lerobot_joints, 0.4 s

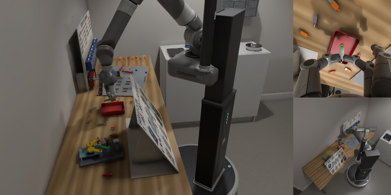R joints -55 35 -4 111 -6 39 66, 374 396 944, 0 0 -100, 88 -47 0, 5, tips 0 -17 158, 30 95 177, 0 12 161, -30 94 176. Torso joints 850. Base. Camera -486 1220 1611, 52 -70 -50, -81 -58 -4
{"j1.pos": -54.6, "j2.pos": 35.4, "j3.pos": -3.6, "j4.pos": 111.4, "j5.pos": -6.0, "j6.pos": 38.6, "j7.pos": 66.4, "grip.pos": 3, "thumb_x.pos": 0.0, "thumb_y.pos": -16.5, "thumb_z.pos": 158.5, "index_x.pos": 30.3, "index_y.pos": 94.6, "index_z.pos": 176.5, "middle_x.pos": 0.0, "middle_y.pos": 11.9, "middle_z.pos": 160.7, "ring_x.pos": -30.3, "ring_y.pos": 94.4, "ring_z.pos": 176.3, "t1.pos": 850.1, "forward.pos": 0.0, "left.pos": 0.0, "turn_left.pos": 0.0}

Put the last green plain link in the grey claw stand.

{"j1.pos": -63.8, "j2.pos": 38.1, "j3.pos": -2.0, "j4.pos": 104.8, "j5.pos": -8.8, "j6.pos": 42.8, "j7.pos": 69.4, "grip.pos": 0, "thumb_x.pos": 0.0, "thumb_y.pos": -8.7, "thumb_z.pos": 154.3, "index_x.pos": 30.3, "index_y.pos": 95.3, "index_z.pos": 176.0, "middle_x.pos": 0.0, "middle_y.pos": 0.0, "middle_z.pos": 153.6, "ring_x.pos": -30.3, "ring_y.pos": 94.5, "ring_z.pos": 176.3, "t1.pos": 850.1, "forward.pos": 0.0, "left.pos": 0.0, "turn_left.pos": 0.0}
